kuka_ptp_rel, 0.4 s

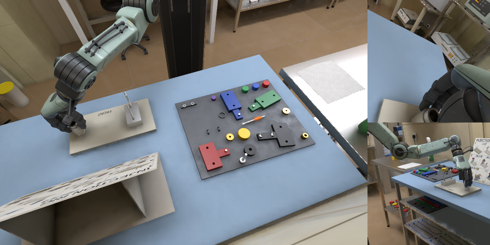R joints 8 31 68 -36 -89 74, 692 -202 63, 0 0 -100, 9 -100 0, 26, tips 14 33 148, 32 75 150, 8 81 151, -13 52 68. Torso joints 751. Base. Camera 936 246 600, -51 -14 -85, -20 98 -4

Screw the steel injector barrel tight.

PTP_REL {A1 2.01, A2 -5.00, A3 8.36, A4 4.81, A5 7.60, A6 -17.49}
GRIP(39.9)
SET_thumb({thumb_x 4.1, thumb_y -6.0, thumb_z 0.0})
SET_index({index_x -0.7, index_y 11.7, index_z -1.2})
SET_middle({middle_x 0.4, middle_y 6.5, middle_z -0.8})
SET_ring({ring_x 0.0, ring_y -1.6, ring_z 5.6})
